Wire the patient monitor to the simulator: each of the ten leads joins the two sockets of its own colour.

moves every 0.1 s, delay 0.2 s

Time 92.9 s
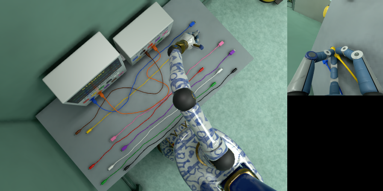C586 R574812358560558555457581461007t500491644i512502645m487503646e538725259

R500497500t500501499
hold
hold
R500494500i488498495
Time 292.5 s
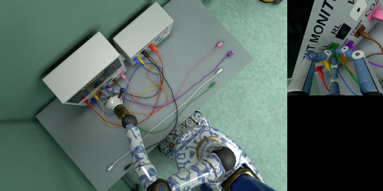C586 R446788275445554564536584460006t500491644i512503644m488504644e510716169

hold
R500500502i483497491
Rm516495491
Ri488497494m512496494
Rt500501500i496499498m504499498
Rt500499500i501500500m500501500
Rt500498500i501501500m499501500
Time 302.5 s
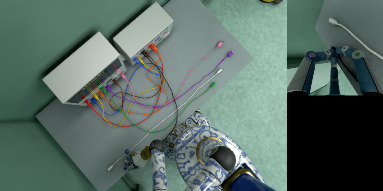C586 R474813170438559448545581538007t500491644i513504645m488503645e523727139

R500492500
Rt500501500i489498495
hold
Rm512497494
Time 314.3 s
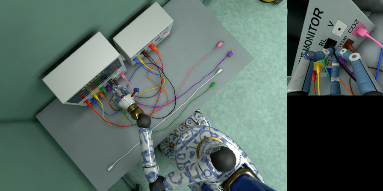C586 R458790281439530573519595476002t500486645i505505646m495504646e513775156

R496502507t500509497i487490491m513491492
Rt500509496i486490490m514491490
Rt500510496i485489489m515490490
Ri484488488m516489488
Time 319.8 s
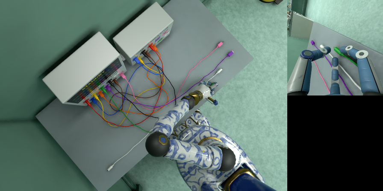C586 R596809283571558540449581472027t500479647i519511647m481511647e509717214

R502506501t500503500i498498500m502499500
R501506501t500505500i493496500m507496500
R501508501t500505500i491496500m509496500
R501507500t500506499i495500500m505500500
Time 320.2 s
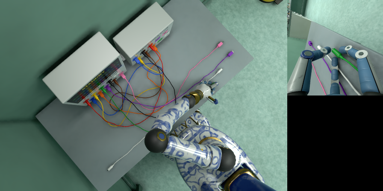C586 R597812283571559539449581471024t500480647i518508646m482509646e508721217

R501506500t500505500i498503501m503503500
R501505501500500500500t500502499i497503500m505503499
R500505501t500504498i493501498m510501497
R501505501t500508496i488499496m514499495
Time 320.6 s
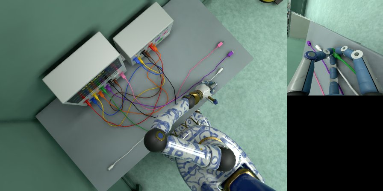C586 R597814283571559539449581472011t500487647i512501645m485501646e508723217

R501505501i488500495m515499494
R501501501
R501497501
R501493501
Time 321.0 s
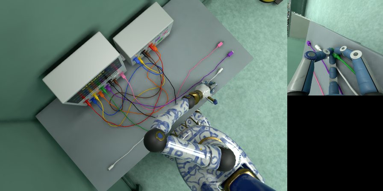C586 R597814283571559539448581472009t500487646i511500645m487499645e507724217

R501490500
R501488500i488497495
R500488500
R500492500
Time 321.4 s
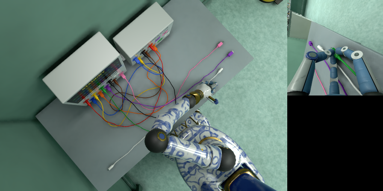C586 R598811283571559539448581472007t500491645i512503646m487502646e508721217

hold
hold
hold
R498495502
R497488504500499500500
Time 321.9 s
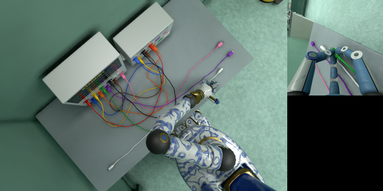C586 R598808283571559539448581472007t500491644i512503646m487502646e510717216

R494479507500498500500
R491472510500496500500
R483470517501491500500
R476473522501487499500
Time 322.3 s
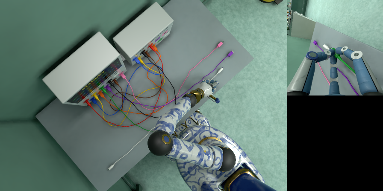C586 R596804285570559540449581471007t500491644i512503646m487502646e512711215

R470483525501484499500
R469494526501482499500
R469499526501481499500
R468500526500480500500
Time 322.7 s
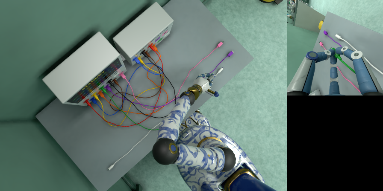C586 R587794294562559551454581463007t500491644i512503646m487502646e515703209

R469500526500480500500
R470500526501480500500
R469500526501480500500
R470500525501481500500
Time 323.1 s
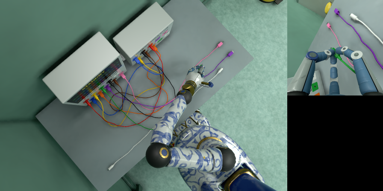C586 R573793305546559566467581452007t500491644i512503646m487502646e508714204

R473500523501481500500
R476500520501480500500
R481501516501480500500
R484501513501480500500
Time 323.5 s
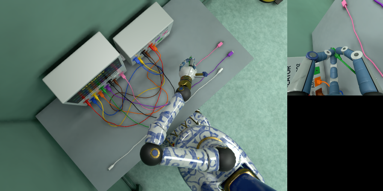C586 R561793316527558577481582445007t500491644i512503646m487502646e503729203

R486500511501481501500
R486500511501481501500i487497494e502522519
R487500512501480501500e502520521
R487501512501480500500e505516525
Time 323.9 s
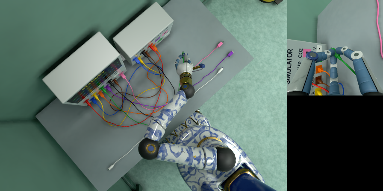C586 R552794323505557582497582443007t500491644i512503646m487502646e501740207

R487501512501481500500e506511525
R486500512501481501500e508509528
R486500512500480501500e509508529
R487501512500480501500
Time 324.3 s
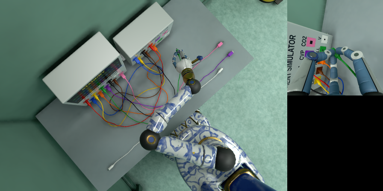C586 R545794328482557580512582445007t500491644i512503646m487502646e503747216

R486504513501481501500
R485505515501482501500i487496494
R484513516500487500500e511512521
R485519517500492500500m514498494e508515514
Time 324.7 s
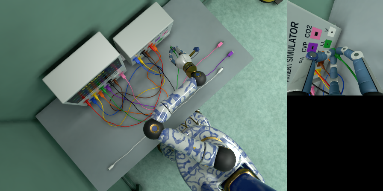C586 R538794333461556573526583450007t500491644i512503646m487502646e507749228

R487519513e505511508
R492514509e503509504
R496507505e501505501
hold
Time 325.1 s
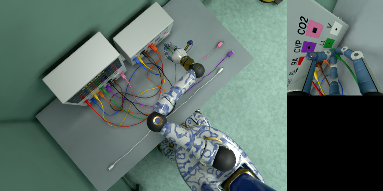C586 R532801339451556567533583455007t500491644i511503646m487502646e511754235

R500500500
hold
R501500499t500502499i488496494
R504500497
R508499493m513498494
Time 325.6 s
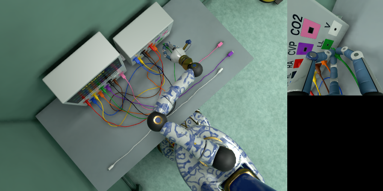C586 R531803341451556567533583455006t500492644i511503646m487502647e511755235

R514499488i488497494
R519499485500501500500e500501500
R523499485500507500500t500501499e497502494
R524499486500513500500e493498487
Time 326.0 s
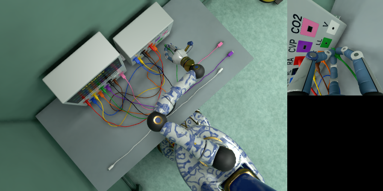C586 R534803338451556567533583455007t500491644i512503646m487502646e511754235

R521498490500517500500e491494483
R519498493500518500500i489497494e490496480
R518499495500519500500e490496479
R518501495500520500500e491492480
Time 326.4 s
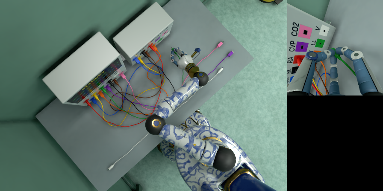C586 R544802332462555574525583451007t500491644i511503646m487502646e509754231

R518506496499520500500i489497495e491495480
R517509496499520500500
R517512496500520500500
R517514495500519499500t500501500
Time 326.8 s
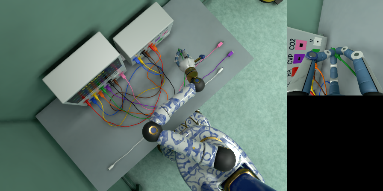C586 R552803330483556581510583445007t500491644i512503646m487502646e505752223

R514515496500516499500
R510517497500512500500
R505516499500507500500e499510496
R503513500i491498496m510498495
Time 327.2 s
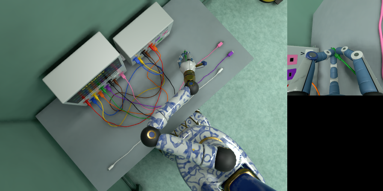C586 R560808328505556583496583445007t500491644i512503646m487502646e504751218

R501508500t500501500i497499499m503499499
Rt500499500i501500500m499500500
Rt500498500i501501500m499501500
Rt500498500i502502500m499502500
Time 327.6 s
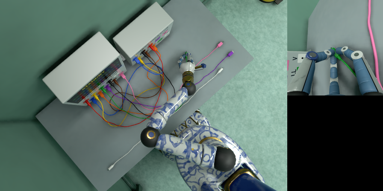C586 R561814328510555583492583445007t500491645i512503646m487502646e504755217

Rt500497500i502503500m498502500
Rt500493500i505505500m495505500
Rt500491501i507509501m493508500
Ri508510501m493509500
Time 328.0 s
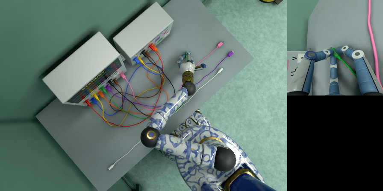C586 R561814328510555583493583445012t500488645i514503645m485503646e504755217

Rt500495502i508511502m494509501
R500501500t500499501i506510502m497509501
R500497500i505510503m498509502
R501491499i504511503m499509502
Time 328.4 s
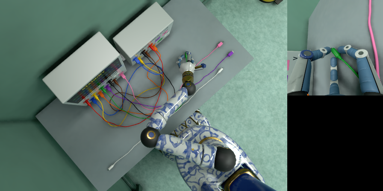C586 R561813328510555583493583445025t500479646i518506645m480507645e503755217

R500485496499499500500i502509503m500508502
R500481492499498500500i500505501m501501501
R499485488498497500500i497496499m502496500
R499492484498496500500i496494499m502494500
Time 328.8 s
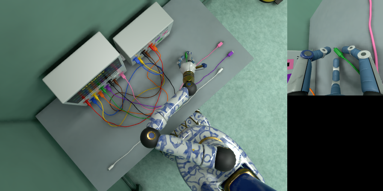C586 R561809327510556582493583444033t500479646i522517648m480516647e503751217

R499496486498496500500i497494499
R499497490
R500499495499499500500e500501498
hold
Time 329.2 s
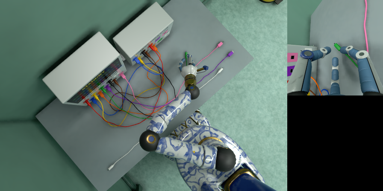C586 R561805321506558581496581442027t500479646i518512647m482511647e503746214

hold
hold
R501502505500499500500
R501505510500497500500
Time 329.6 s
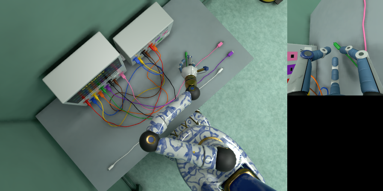C586 R561805320505559581496581441026t500479646i518511647m482510647e502746213

R502508514500496500500
R502509516500496500500
R502511513500497501500
R501512509
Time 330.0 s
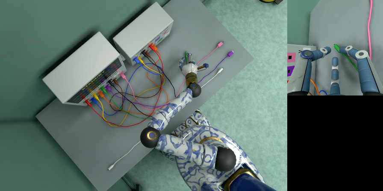C586 R561808324502559581499581441026t500479646i518511647m482510647e503749217

R500509505500499500500
R500507502t500503500i497498500m503498500
R500507501t500505500i496497500m505497500e501510500
R500507500i496498500m505498500
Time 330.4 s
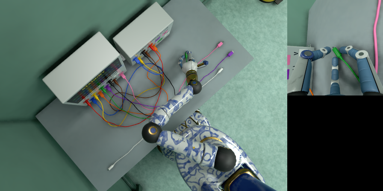C586 R561812328500559581500581441026t500479646i518510647m482510647e505752222

R500507500t500505500i495500500m505499500
R500506500t500505500i495501501m505501500
R499505501t500501500i499504501m502504500
R499505501t500502498i496503499m506502498
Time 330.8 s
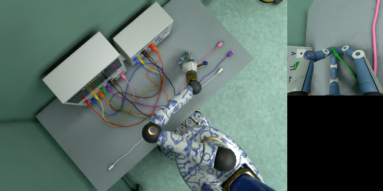C586 R561814328500559581500581441012t500485647i514502645m486502646e505755222

Rt500505496i492501496m509500496
R500505501t500507496i489501496m511500496
R500501501
R500497501
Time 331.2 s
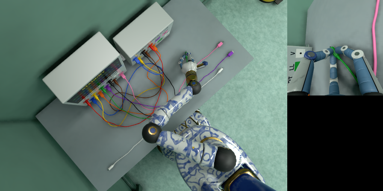C586 R561814328500559581500581441010t500487645i513500644m488501645e505756222

R500493501
R500489500t500503499i490499495m511498495
R500487500t500501500i489498494m511497494
R500488500
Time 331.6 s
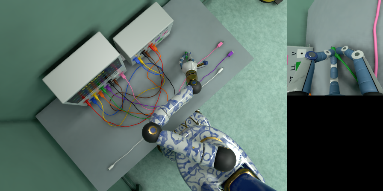C586 R561813328500559581500581441007t500491644i512503645m488503646e505754222

R500493500
R500497500i489498495
hold
Rm512498494
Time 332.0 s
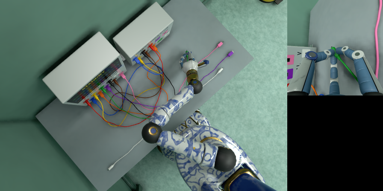C586 R561809328500559581500581441007t500491644i512503645m488503645e505750222

R500499500t500501500
R500494500t501500500
R500487501500499500500e499495499
R498477502
R496471503501497500500
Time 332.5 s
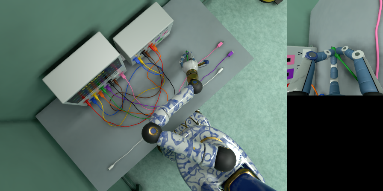C586 R561808328500559581500581441007t500491644i512503645m488503645e505749222

R488470506501492500500
R480476508501486500500i488498494
R475486509501482500500e503498509
R474495508502481500500t500499500e505507513
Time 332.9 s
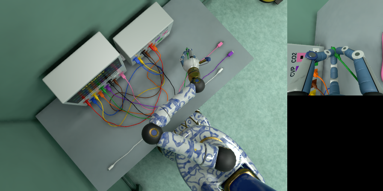C586 R559797329495558581503581442007t500490644i512503645m488503645e505742222

R476499507502481501500e505508514
R479501505501481501500e508507518
R482501503501480501500e508506518
R484501502501480501500e509505520
